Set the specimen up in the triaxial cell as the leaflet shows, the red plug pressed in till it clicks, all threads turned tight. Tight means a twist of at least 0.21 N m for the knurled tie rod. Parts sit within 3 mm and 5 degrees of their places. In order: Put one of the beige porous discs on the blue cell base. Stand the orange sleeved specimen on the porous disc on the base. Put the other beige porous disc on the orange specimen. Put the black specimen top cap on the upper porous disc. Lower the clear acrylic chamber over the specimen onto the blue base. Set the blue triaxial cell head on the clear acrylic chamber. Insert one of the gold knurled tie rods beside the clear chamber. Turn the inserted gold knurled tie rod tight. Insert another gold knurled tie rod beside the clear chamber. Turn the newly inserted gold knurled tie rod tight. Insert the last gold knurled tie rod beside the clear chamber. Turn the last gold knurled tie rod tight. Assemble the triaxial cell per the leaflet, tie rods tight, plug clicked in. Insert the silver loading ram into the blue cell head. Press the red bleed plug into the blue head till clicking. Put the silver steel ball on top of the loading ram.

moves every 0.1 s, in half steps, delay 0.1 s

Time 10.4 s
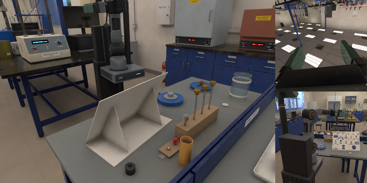C523 R428486514402506483518512402094e458479606

hold
R500502500
R496508502496502494500
R490516505491504485500
R485526511486508475500
R483538515480510467500
R483548517475514458500
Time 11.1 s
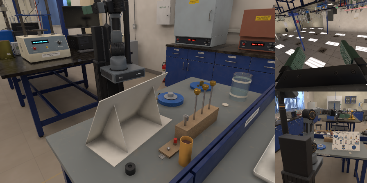C523 R426489516402515485516505401094e458479607

R487554519469520450500
R493558522464526443500
R501560520460530439500
R511558517456534435500
R523552514454540433500
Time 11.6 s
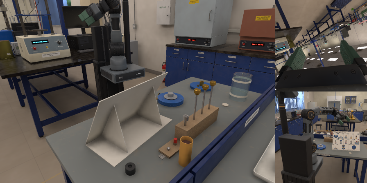C523 R423502520414551492495476403094e458479609

R534542508454544433500
R540532503456548433500
R544520497460548433500
R545508491462546435500
R543496487466544442500
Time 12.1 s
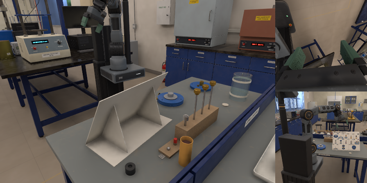C523 R432514523460591488434462435094e458479613

R541488485470542446500
R537482484475536450500
R529480488481530459500
R521482489484524467500
R515486491490516477500
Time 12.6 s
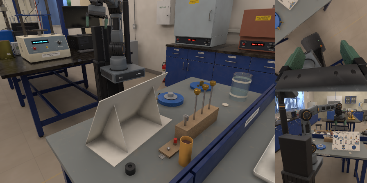C523 R442511519498596471404490473094e459479615

R508492495495508488500
R504496498
R502500500500502498500
hold
R500502500500500500500
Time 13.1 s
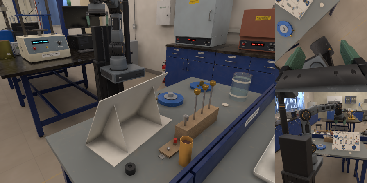C523 R444509518506594467402500481094e460480616

R498504498
R501518488
R502538476500502500495
R503560460500504500500
R503578450498506500492
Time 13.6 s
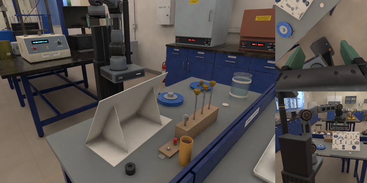C523 R444513515506594466402500482094e459479614

R506588442498506500500
R506588442500504500495
R504590442500506500500
R504590442498506500497
R506590442498506500500
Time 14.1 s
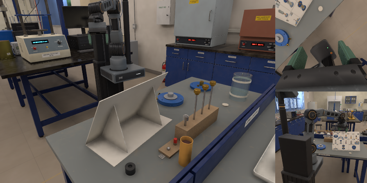C523 R446536501504594466401500487083e457480601

R506590442498506500497
R506590440498506500500
R504588442498506500497
R504590440498506500500
R504590440498506500496
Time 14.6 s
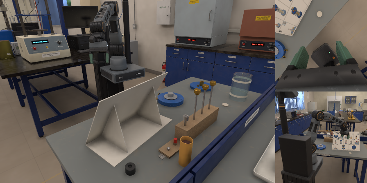C523 R447560486503594465400500492074e455484582

R506590442498506500500
R506590442498506500497
R504590440498506500500
R504590440498506500497
R504588440
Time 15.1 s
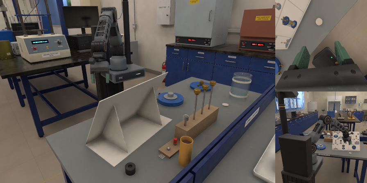C523 R449585470501593464400500498067e453495561

R506590440498504500497
R504590440498506500500
R504588442498506500500
R504586448498506500500
R503580456
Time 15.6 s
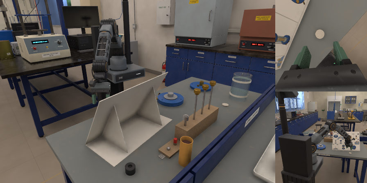C523 R450609455499593463400500502061e453514543

R502562470
R499542482500500500497
R499520492500500500497
hold
hold
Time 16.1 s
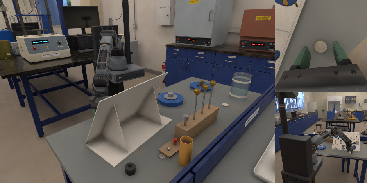C523 R451624448498593463400500504061e454528536

hold
hold
hold
R505508492
R505516482
R505522484
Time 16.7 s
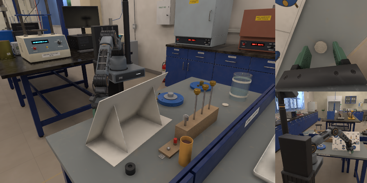C523 R451623448498593463400500504058e454529536

R501518488
R500512496
hold
hold
R500500500500500500474
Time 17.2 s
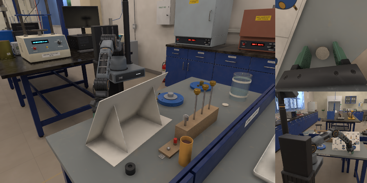C523 R451628445498593463400500504058e454534534

hold
hold
hold
hold
hold
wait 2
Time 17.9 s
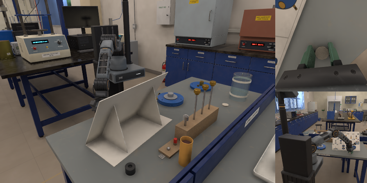C523 R451628445498593463400500504036e454534534

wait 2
R500478500
R504456502
R519444511500496500500
R541448521500492500500
R566454533500486500500
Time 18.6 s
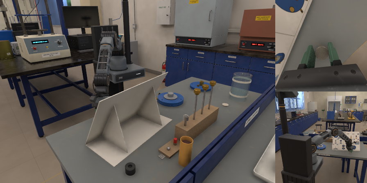C523 R453621446499593463400500503035e455528536

R585462544500482500500
R591466550500480500500
R593466550500478500500
R591466548500480500500
R593466548502480500500
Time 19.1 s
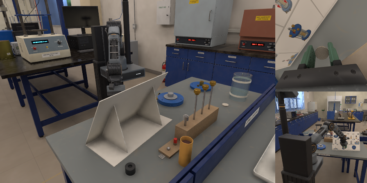C523 R474610457504593463401500487035e464513544

R591468548502480500500
R595472551502478498500
R595478553500478498500
R595484553500480500500
R595490551500480500500
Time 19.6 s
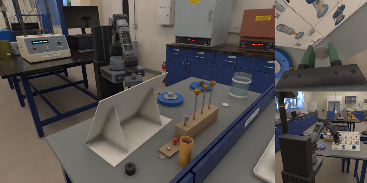C523 R499602471512593465405500468035e473504553

R597494551500480500500
R597500551500478500500
R595506553502478500500
R597510553502480498500
R597512551500480498500
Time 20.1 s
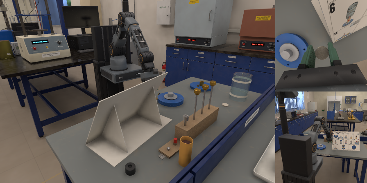C523 R524601485518593468413499451035e483502560

R595510551500480500500
R595512553500480500500
R587514548500480500500
R579518543500482498500
R550528527500488498500
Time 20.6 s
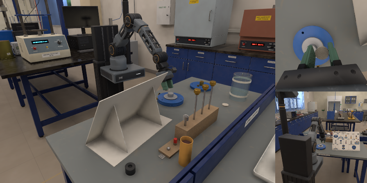C523 R549604499523593471424499436035e494505564

R523532512
R506520502
R502506502
hold
hold
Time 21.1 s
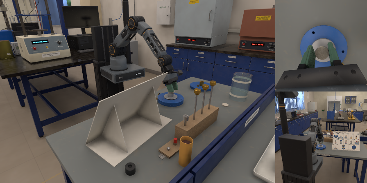C523 R556610503525593473427500432035e499508564

R494500506
R487500511
R489498509
hold
hold
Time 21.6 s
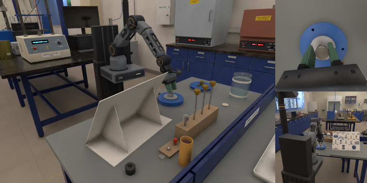C523 R554610505525593473427500432035e498507564

hold
R500506500
R502512498502500502500
R502514498
R500512500500500500500
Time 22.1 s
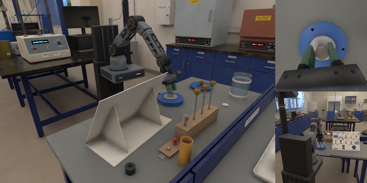C523 R554611505525593473427500432035e498507564

R498508502
hold
hold
hold
R500500500500500500512
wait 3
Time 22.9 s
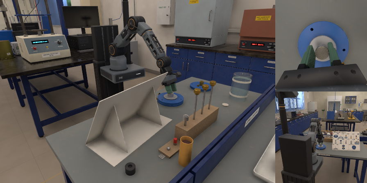C523 R554613505525593473427500432035e499508563

hold
hold
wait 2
R494478506
R485456509
R466434502500506500500
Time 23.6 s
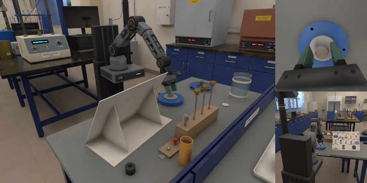C523 R554613505525593473427500432047e498507564

R445424490502510500500
R432422475502514500500
R424426465502518502500
R420430461502520502500
R421428459502520502500
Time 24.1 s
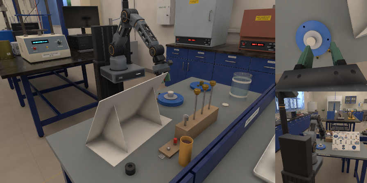C523 R539592501522593472420500439047e486496570

R420428461502518502500
R422430461502518502500
R420430461502520500500
R421428459502520500503
R420428461502518502500
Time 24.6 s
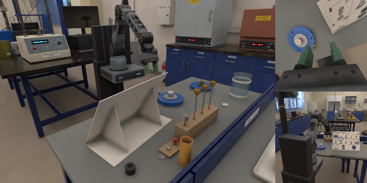C523 R521575491516594470412500453047e475490574

R422430461500518502500
R426434463500518502500
R430438465502518502500
R446452472502514502500
R463468481500508500500
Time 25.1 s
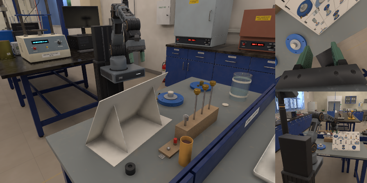C523 R499555480510595469405500470050e468488574

R485486491500504500500
hold
hold
hold
R500500500
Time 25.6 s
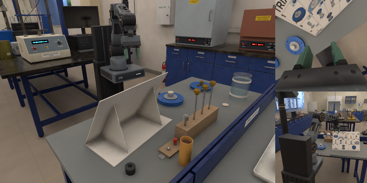C523 R494551477508595469403500474050e467488573

B501500496
B501500489
B502500480
R498500500 B503500472
B505500464
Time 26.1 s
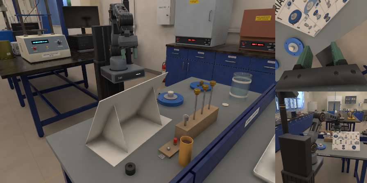C523 R490551476507595469403500477050e466488573

B506500457
R498500500 B506500450
B507500444
R498500500 B508500439
B509499433
